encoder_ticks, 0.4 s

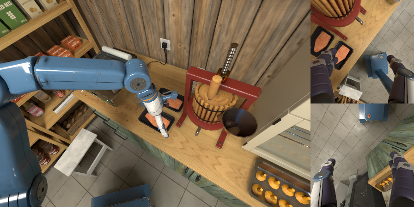R joints 159 0 92 0 -66 -90, 547 -225 342, 0 0 -100, 0 100 0, 126, tips 0 -75 146, 12 74 147, -12 74 147. L joints 165 34 94 -27 -57 78, 561 381 329, 23 -13 -96, -20 -98 8, 119, tips 0 69 145, 12 -68 147, -12 -68 147. Torso joints 830. Camera 533 135 821, 1 55 -84, 97 -21 -13
3854,2048,3091,2048,1295,1024,126,0,-75,146,12,74,147,-12,74,147,3924,2438,3119,1740,1404,2937,119,0,69,145,12,-68,147,-12,-68,147,830

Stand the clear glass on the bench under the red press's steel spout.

3854,2047,3090,2048,1295,1024,126,0,-75,146,12,74,147,-12,74,147,3897,2483,3237,1674,1719,3075,120,0,69,145,12,-68,147,-12,-68,147,830
